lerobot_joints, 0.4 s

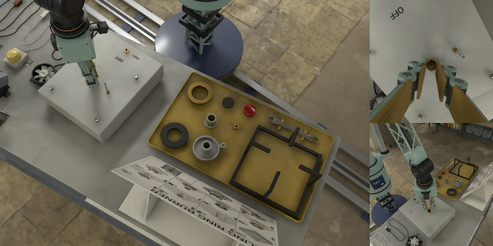R joints -9 41 111 0 28 -133, 738 118 903, 0 0 -100, 61 79 0, 20. Torso joints 149. Camera 1026 701 1833, -34 -26 -90, -64 77 2
{"j1.pos": -9.5, "j2.pos": 41.0, "j3.pos": 111.4, "j4.pos": -0.1, "j5.pos": 27.6, "j6.pos": -133.1, "grip.pos": 11, "t1.pos": 148.6}

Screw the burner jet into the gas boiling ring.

{"j1.pos": -9.5, "j2.pos": 41.0, "j3.pos": 111.4, "j4.pos": -0.1, "j5.pos": 27.7, "j6.pos": -130.5, "grip.pos": 5, "t1.pos": 148.6}
